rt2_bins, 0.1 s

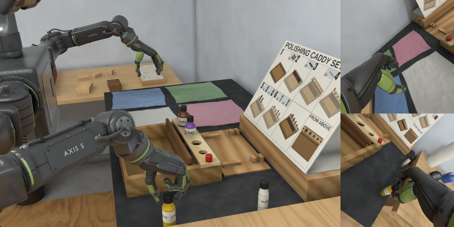R 356 -335 117, 0 0 -100, 98 18 0, 23, tips 15 28 124, 23 68 125, 7 66 125, -10 41 66, -21 39 60. L 439 406 190, 0 0 -100, -100 0 0, 65, tips 15 -7 124, 21 -87 125, 4 -87 125, -13 -87 122, -28 -90 109. Base. Camera 244 -988 591, 18 91 -39, 98 -21 -5

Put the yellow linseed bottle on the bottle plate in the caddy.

0 128 128 128 128 128 128 210 128 129 128 128 128 128 128 127 128 128 128 128 128 128 128 128 128 128 128 128 128 82 128 128 128 128 128 128 128 128 128 128 128 128 128 128 128 128 128 128
